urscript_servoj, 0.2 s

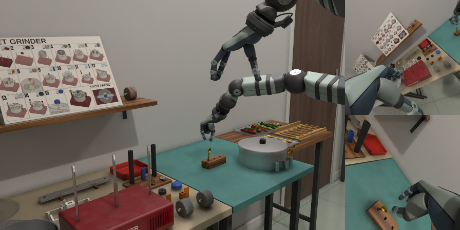R joints 100 28 61 46 49 0 -50, 700 -332 136, -1 -1 -100, 96 -27 -1, 10, tips 13 23 104, 12 56 105, 5 37 62, -8 34 55. L joints 170 40 65 107 85 -31 -29, 402 211 479, 0 0 -100, -100 0 0, 81, tips 13 10 103, 18 -89 104, 3 -89 105, -11 -90 102. Torso joints 737. Base. Camera 160 973 573, 47 -85 -23, -88 -48 -2
servoj([1.7478, 0.4913, 1.0594, 0.8079, 0.8474, -0.0064, -0.8740]) # right
rq_move(223) # right
set_thumb([0.013, 0.023, 0.104]) # right
set_index([0.012, 0.056, 0.105]) # right
set_middle([0.005, 0.037, 0.062]) # right
set_ring([-0.008, 0.034, 0.055]) # right
servoj([2.9598, 0.6954, 1.1269, 1.8678, 1.4774, -0.5440, -0.5008]) # left
rq_move(0) # left
set_thumb([0.013, 0.010, 0.103]) # left
set_index([0.018, -0.089, 0.104]) # left
set_middle([0.003, -0.089, 0.105]) # left
set_ring([-0.011, -0.090, 0.102]) # left
set_torso([0.737])
set_base([0.000, 0.000, 0.0000])

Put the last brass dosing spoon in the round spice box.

servoj([1.7247, 0.4988, 1.0577, 0.8268, 0.8238, 0.0137, -0.8621]) # right
set_index([0.012, 0.055, 0.105]) # right
set_middle([0.005, 0.036, 0.062]) # right
